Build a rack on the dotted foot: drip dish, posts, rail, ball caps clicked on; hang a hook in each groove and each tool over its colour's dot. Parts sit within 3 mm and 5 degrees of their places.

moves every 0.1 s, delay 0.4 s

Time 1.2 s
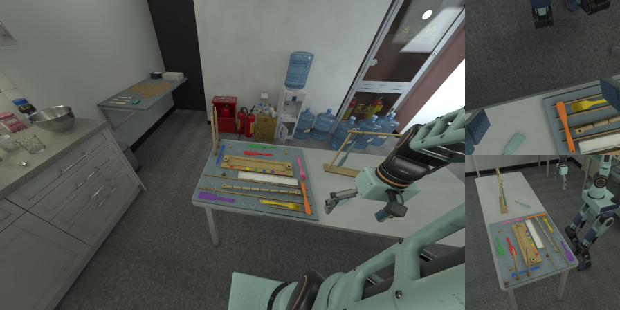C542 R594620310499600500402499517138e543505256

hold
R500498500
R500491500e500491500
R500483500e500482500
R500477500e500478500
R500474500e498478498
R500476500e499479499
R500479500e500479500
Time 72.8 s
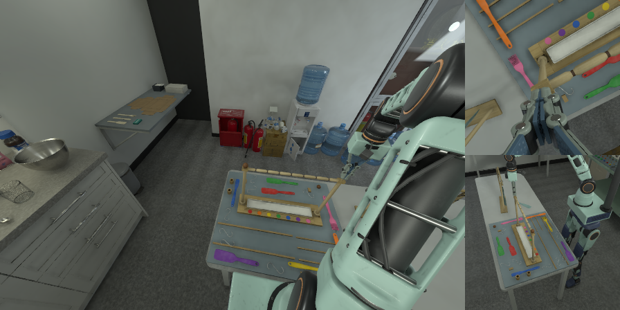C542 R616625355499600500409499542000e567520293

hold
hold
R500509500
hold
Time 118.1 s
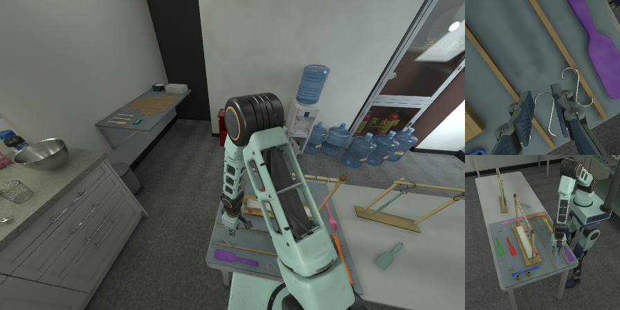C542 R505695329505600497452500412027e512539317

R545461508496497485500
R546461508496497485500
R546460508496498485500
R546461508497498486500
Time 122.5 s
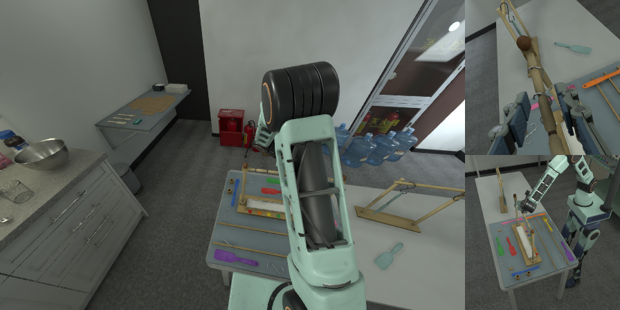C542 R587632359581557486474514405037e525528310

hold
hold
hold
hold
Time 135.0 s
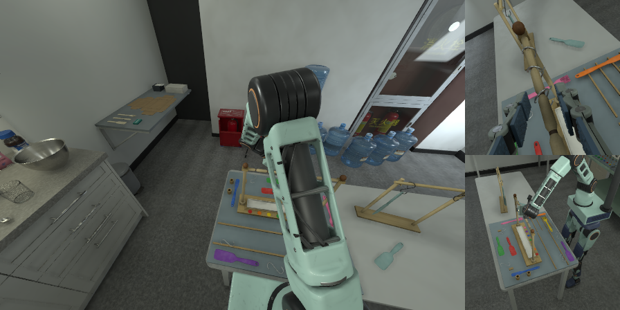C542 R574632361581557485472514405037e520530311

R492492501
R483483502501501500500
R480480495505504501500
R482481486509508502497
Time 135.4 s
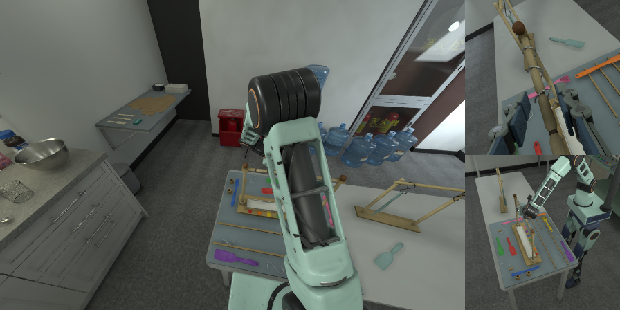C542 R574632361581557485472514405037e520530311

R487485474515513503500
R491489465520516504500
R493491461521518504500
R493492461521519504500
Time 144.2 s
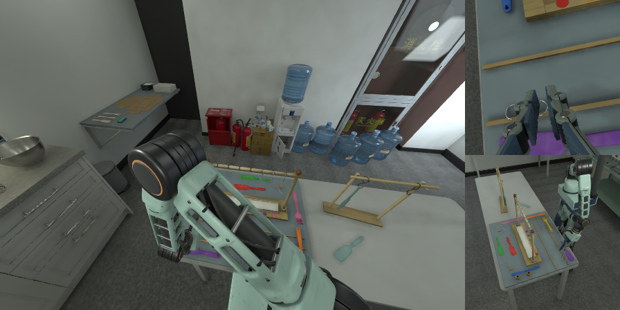C542 R460695325505587549599500489013e476549296

R500509500
R500506500e501507506
R500505500e502506507
R500503500e501504505
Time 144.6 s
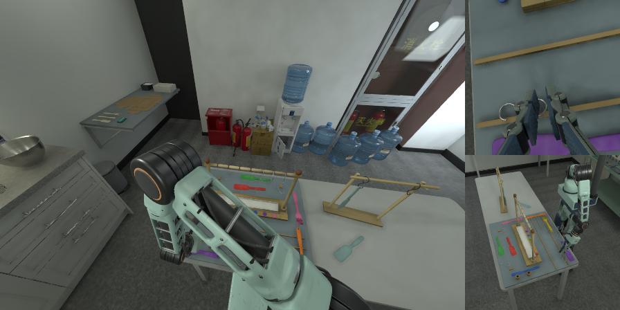C542 R460702325506587549599500489013e473556298

hold
hold
R500500500500500500487
hold
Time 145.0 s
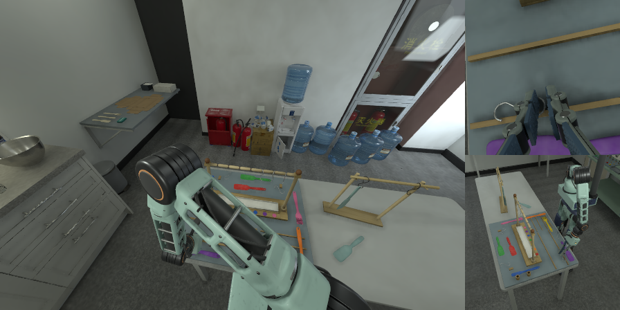C542 R460705325506587549599500489013e472559300

hold
hold
hold
hold
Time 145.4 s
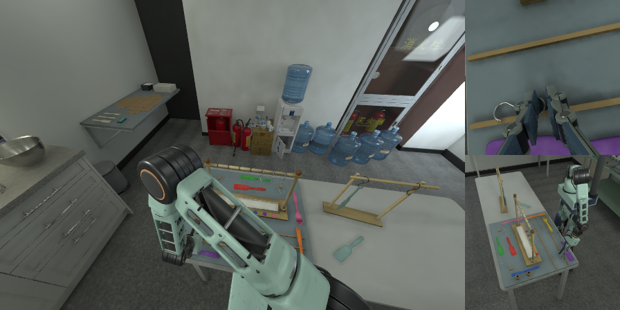C542 R460706325506587549599500489012e472560301

R500498500
R500491501
R501484503
R502485512
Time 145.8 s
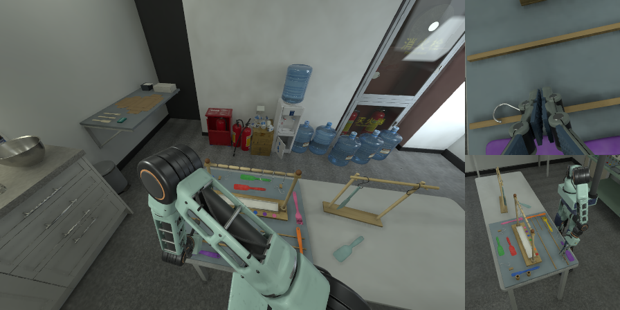C542 R460706325506587549599500489002e472560301

R503492521
R503505519
R502513511
R501514504
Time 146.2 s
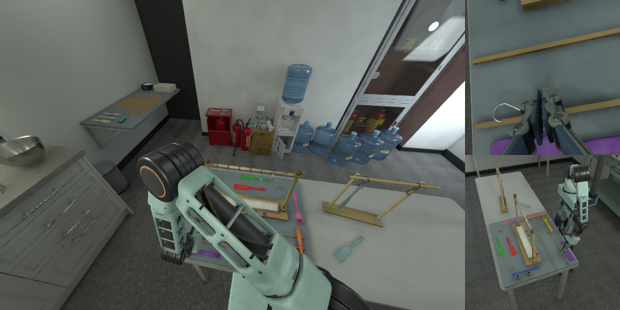C542 R460702325505587549599500489002e474556300

R500509501501499500510
R500505500500500500507
hold
hold
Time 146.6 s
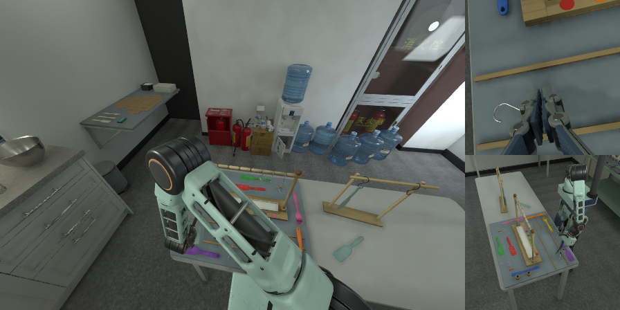C542 R461703332506587549599500489002e476557304

R500499499
R500495499
R500491498500500500522
R500485494
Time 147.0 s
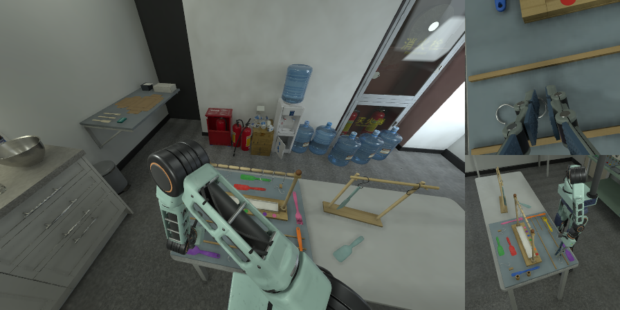C542 R461706333506587549599500489013e475560304

R499482491
R499482492
R500486494
R500492497500500500500
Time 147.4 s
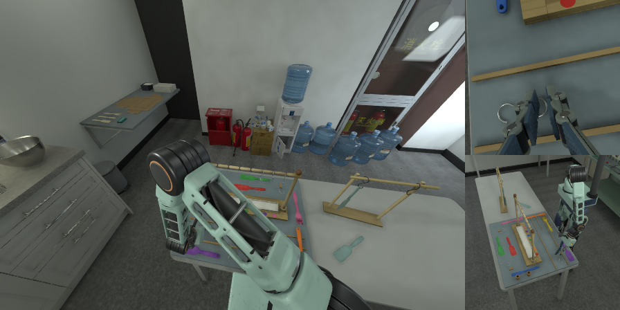C542 R461704332506587549599500489013e476558304

hold
hold
hold
hold
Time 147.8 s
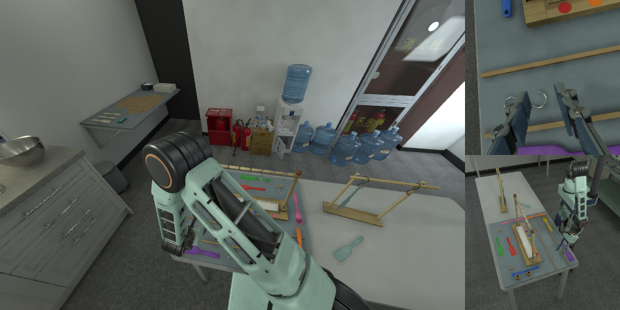C542 R461696329505587549599500489035e478551301

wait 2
R500500500499494498497
R499500500499487496500
R499499500498480493500e500496495
R499499500498475491500
R499500500498473490500
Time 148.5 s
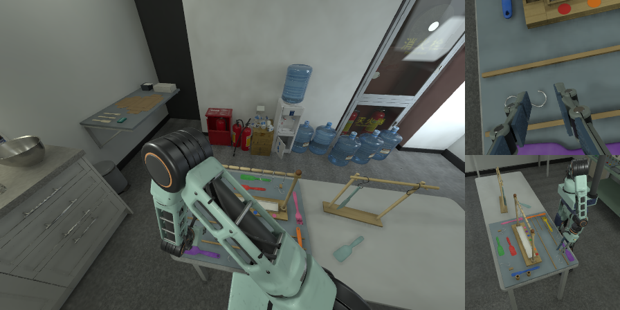C542 R461696329505587549599500489035e478550300

R499500501498473490500
R499500501498472490500
R499500500498472490500
R499500500498472490500e499495494
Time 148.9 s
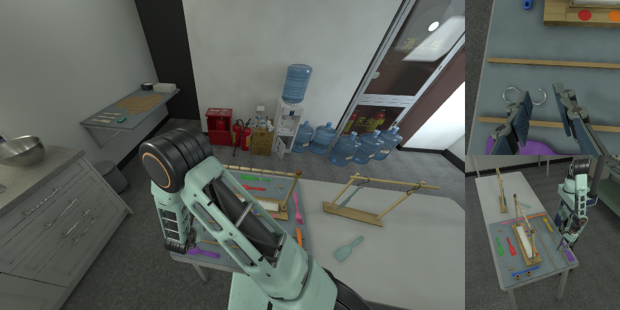C542 R460695329500588548598490518032e478548299

R499500501498473490500
R499500500498473490500
R499500500498473490500
R499500500498472490500
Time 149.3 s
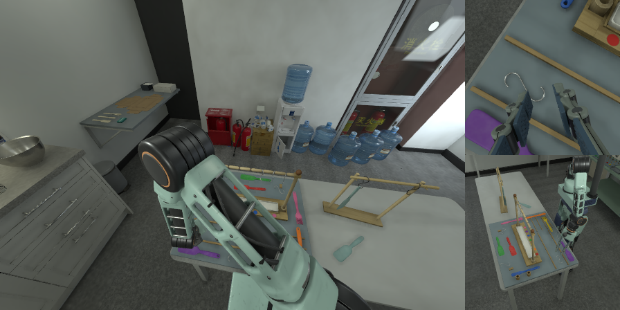C542 R460695329494590544579477557032e479546298

R499500501498472490500
R499499501498473490500
R499499500498473490500
R499500500498473490500
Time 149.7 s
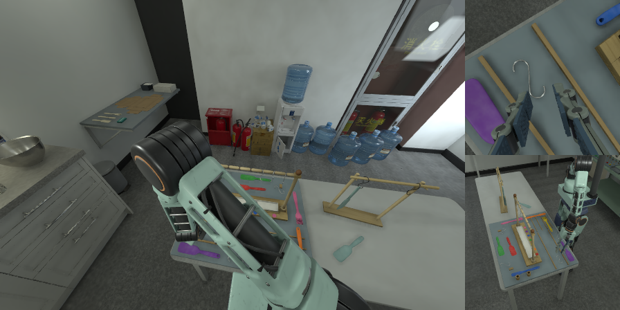C542 R459696329491592538545470584032e478545295

R499500500498472490500
R499500500498472490500
R499500501498473491500
R500501500498473490500
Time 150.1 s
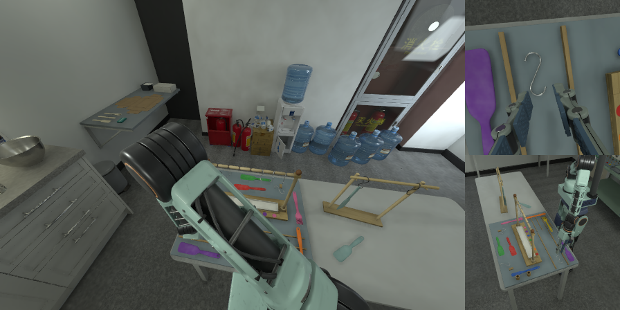C542 R459695329491595530501469595032e477544292

R500500500498473490500
R499500500498472490500
R499500501498472491500
R499500501498472492500
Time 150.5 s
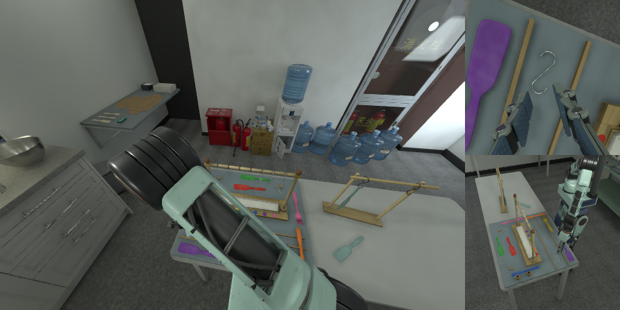C542 R458695329493597524457476587032e475544290

R498500501498472493500
R498500501498471494500
R498500501497471495500
R498499501496472496500
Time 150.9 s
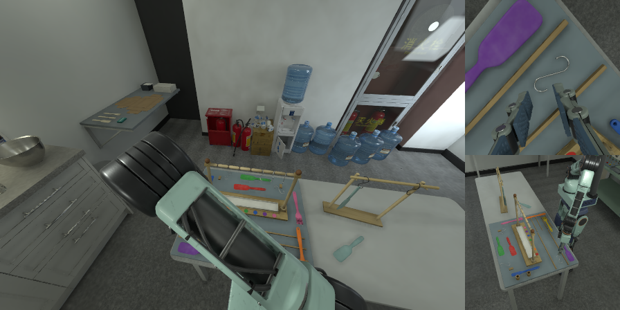C542 R458695329499598519422487561032e473545288

R498499501496471497500e516498521
R498500501497471497500
R498500502497471497500
R498500501496471497500
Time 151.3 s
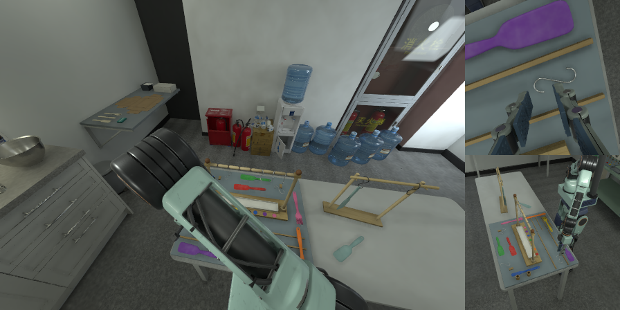C542 R457695330500599515402497521032e475545291

R498499502496471498500
R497499502496471498500
R497500501496471498500
R497500501497471499500
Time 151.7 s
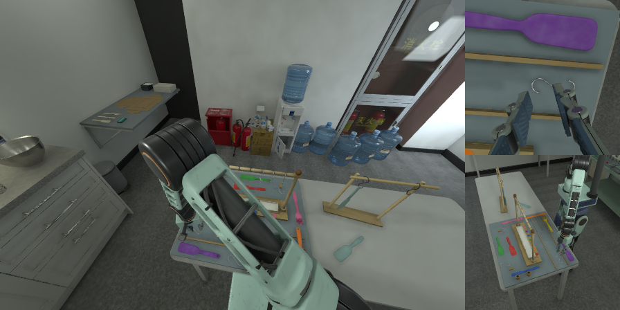C542 R456695330500599510403502477032e481545299

R498499501497471500500
R497499502497472500500
R497500502497475500500
R498500501497480500500
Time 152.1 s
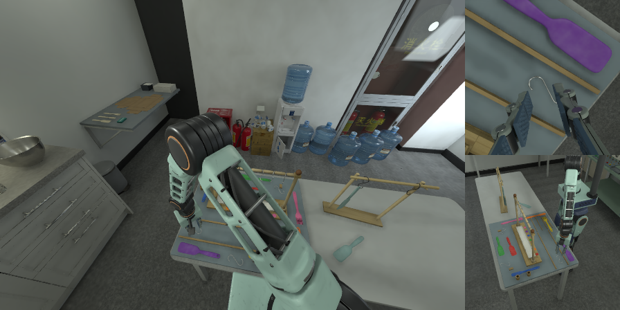C542 R455695331500600504423503436032e487546307

R499500501498486500500
R500500501499493500500
R499500500
hold
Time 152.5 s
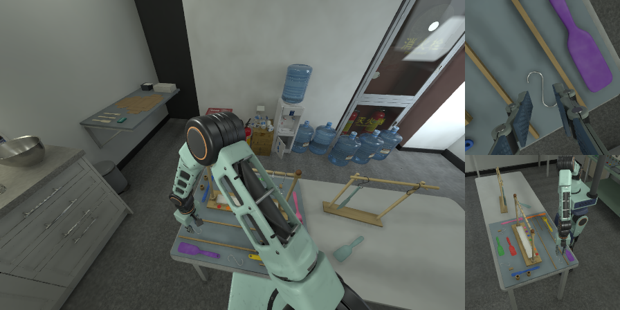C542 R454695331500600500456499410032e494548314

hold
hold
hold
hold
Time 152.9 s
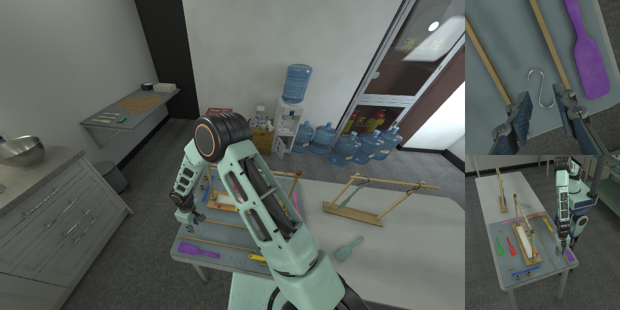C542 R454694332500600498469498405032e496550316

R497512500500500500490
R493523500500499500500
R492524500
R494519500
R498514500
R499510500
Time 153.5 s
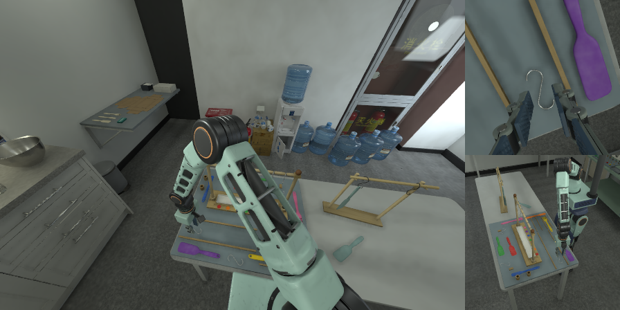C542 R453698332500600497469497405025e495551317

R501501499
R505494499500500500513
R513494500
R519497499
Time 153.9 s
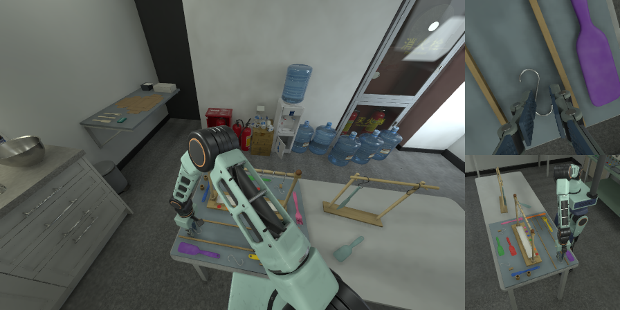C542 R451706332500600497469497405022e490559318

R519501499
R513503500
R506505500
R502508499
